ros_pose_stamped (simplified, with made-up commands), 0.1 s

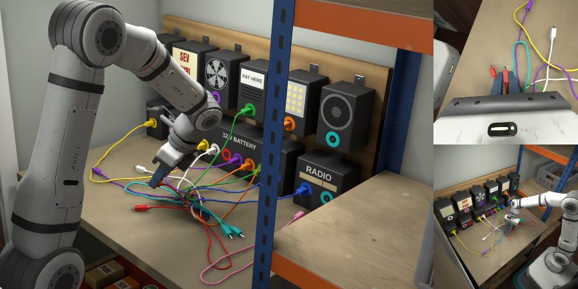R 442 169 66, -21 45 -87, 91 42 -1, 11. Camera -288 -744 667, 65 64 -40, 71 -70 4
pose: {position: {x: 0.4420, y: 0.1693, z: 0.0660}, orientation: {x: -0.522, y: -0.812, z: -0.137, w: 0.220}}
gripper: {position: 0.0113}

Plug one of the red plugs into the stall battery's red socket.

pose: {position: {x: 0.4503, y: 0.1703, z: 0.0988}, orientation: {x: -0.522, y: -0.813, z: -0.137, w: 0.219}}
gripper: {position: 0.0004}
